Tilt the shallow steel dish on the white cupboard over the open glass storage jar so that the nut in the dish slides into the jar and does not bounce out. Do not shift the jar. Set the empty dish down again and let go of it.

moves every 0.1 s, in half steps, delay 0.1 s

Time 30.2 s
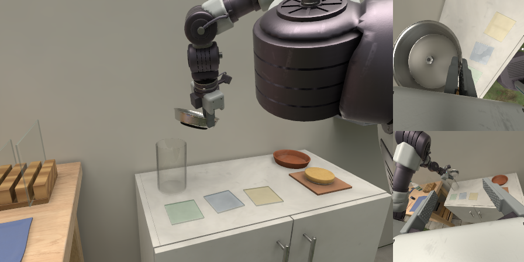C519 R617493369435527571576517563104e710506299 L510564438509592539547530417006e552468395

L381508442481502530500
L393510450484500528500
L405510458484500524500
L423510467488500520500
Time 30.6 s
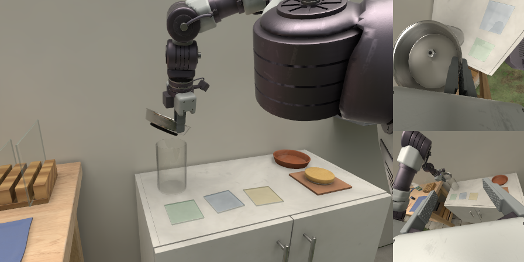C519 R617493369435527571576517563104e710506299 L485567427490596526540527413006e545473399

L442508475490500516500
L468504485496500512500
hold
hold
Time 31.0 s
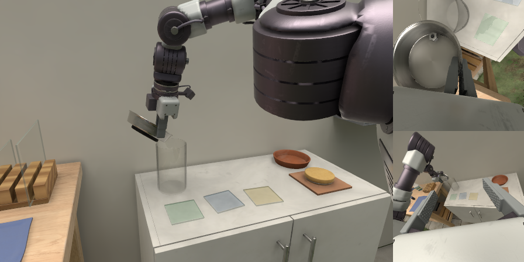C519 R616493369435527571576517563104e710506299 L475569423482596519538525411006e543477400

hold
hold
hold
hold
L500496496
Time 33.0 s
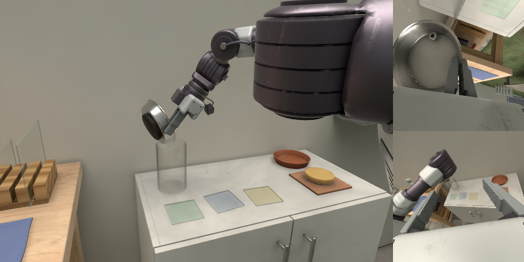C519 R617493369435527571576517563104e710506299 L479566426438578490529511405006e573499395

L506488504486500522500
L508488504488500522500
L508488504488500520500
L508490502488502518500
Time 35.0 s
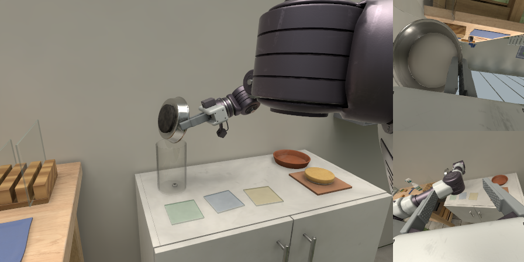C519 R617493369435527571576517563104e710506299 L486562431410531471528490404006e578520392

L494498494506500494500
L488500492512500486500
L484500488518500480500
L484504486522500474500
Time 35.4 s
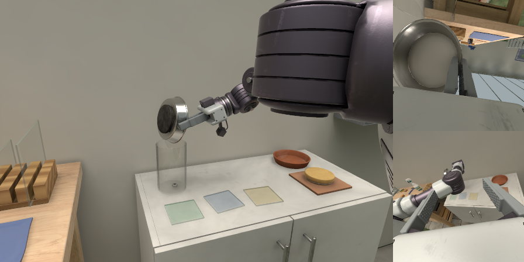C519 R617493369435527571576518563104e710506299 L485562430412538472527493404006e578516392

L482506486525500470500
L484506486525500468500
L482508486525500468500
L482508486525500466500
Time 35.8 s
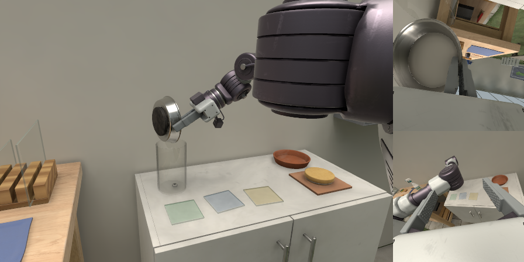C519 R617493369435527571576517563104e710506299 L482564428420556478527501404006e578510393

L484510486525500466500
L486508488525500468500
L486506488525498468500
L486502490525498468500
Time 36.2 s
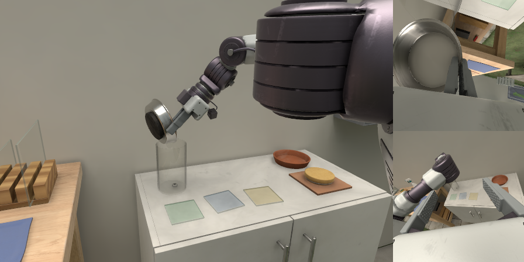C519 R617493369435527571576517563104e710506299 L479566426436576489528509404006e574500395

L488500490527500466500
L490500490527500468500
L490500490525500468500
L492502492525500468500
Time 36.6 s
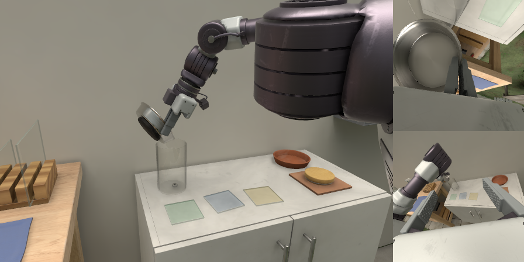C519 R617493369435527571576517563104e710506299 L477567424455589503531518407006e563489398

L492502494525500466500
L500500496525500466500
L536490511525500468500e448446491
L580480527523498470500
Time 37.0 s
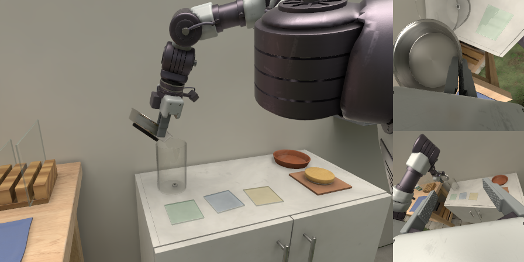C519 R617493369435527571576517563104e710506299 L476568424480596519537525410006e545476400

L611476542522500472500
L619478548520500474500
L619484552520500474500
L617488556520498472500
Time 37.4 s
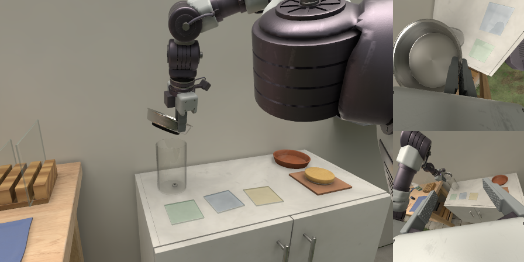C519 R617493369435527571576518563104e710506299 L497565432498595532543530415006e550469396

L613496558520498472500
L609500558520498474500
L609510560520498476500
L607518560518498478500
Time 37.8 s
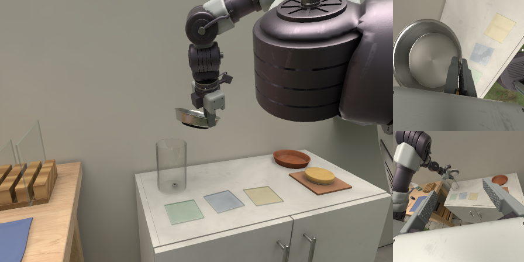C519 R617493369435527571576517563104e710506299 L516564442513590542548531418006e554469394

L603528562516498480500
L593538560516498482500e530542507
L585552558514498486500e526552510
L575566553512496490500e530562511
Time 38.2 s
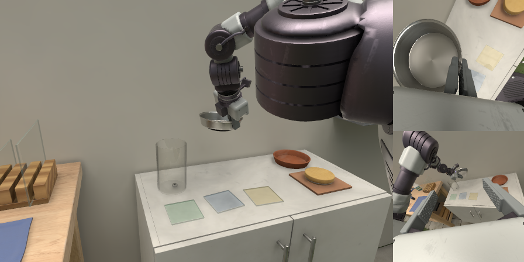C519 R617493369435527571576517563104e710506299 L537570454524582551554532422006e561474395

L561580547508496494500e530576513
L549592539e526584512
L535604533502498500500e516592514
L526608524e510594512
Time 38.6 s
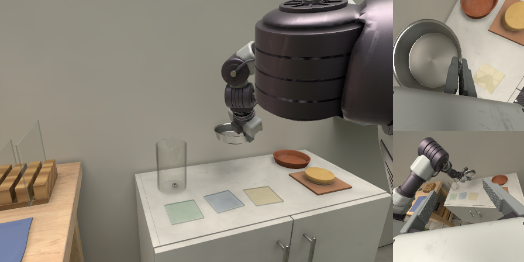C519 R617493369435527571576517563104e710506299 L550586464528579555558532425006e566487397

L514606516
L506598508
L498580504
L496562500
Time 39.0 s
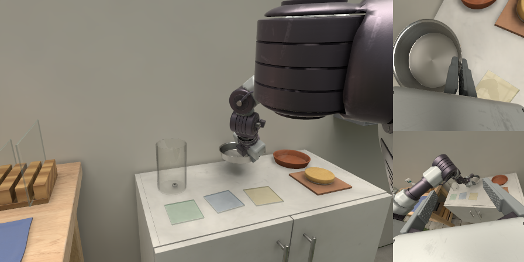C519 R617493369435527571576517563104e710506299 L555606468528579555558532425006e566504399

L496548500
L498540498
L498522498
hold
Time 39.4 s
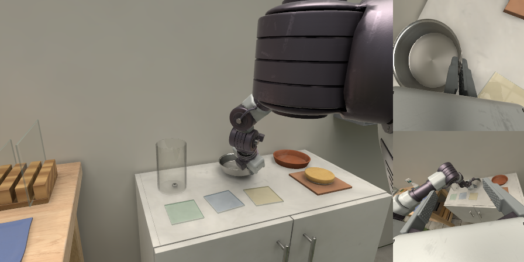C519 R617493369435527571576517563104e710506299 L555618468528579555558532425006e564513399

hold
hold
L498500498500498498519
hold
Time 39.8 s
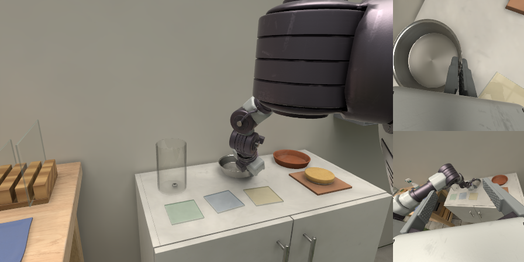C519 R617493369435527571576517563104e710506299 L555619468527578556558533425006e564514399

L498500498
hold
hold
hold
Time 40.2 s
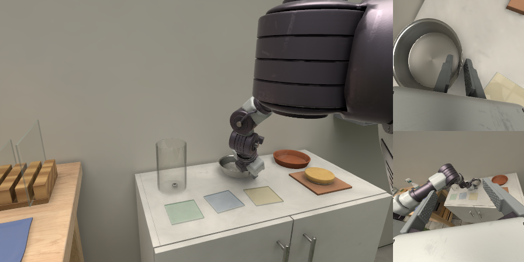C519 R617493369435527571576517563104e710506299 L555619468527578556559533426025e564514399

L498488492
L496470484
L494446472
L493426462
L493414456500502500517
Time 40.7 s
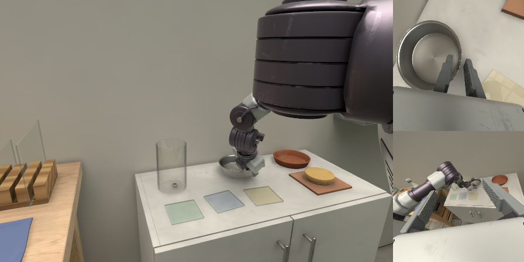C519 R617493369435527571576517563104e710506299 L554612465527578556559533426025e567506399

L493414456
L493426462500500500532
L495442470
L496462480
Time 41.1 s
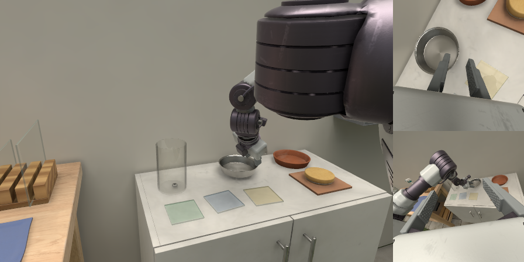C519 R617493369435527571576517563104e710506299 L553598458527578556559533426040e570496397

L498480490
L498494496
hold
hold
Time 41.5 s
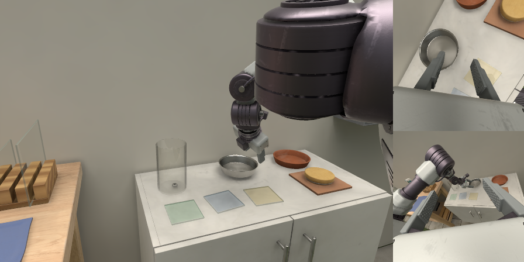C519 R617493369435527571576517563104e710506299 L552593455527578556559533426058e571492396

hold
hold
hold
hold
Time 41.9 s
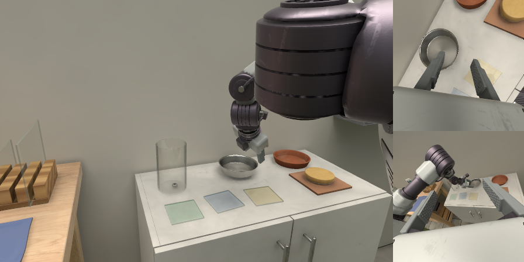C519 R617493369435527571576517563104e710506299 L552593455527578556559533426058e570492396

hold
hold
hold
hold
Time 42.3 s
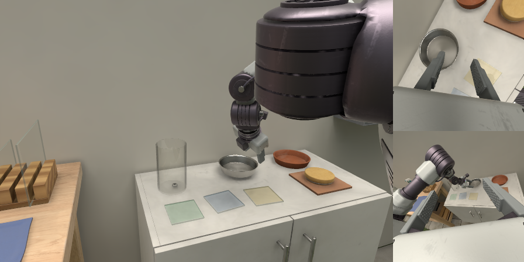C519 R617493369435527571576517563104e710506299 L552593455527578556559533426058e570492396

done
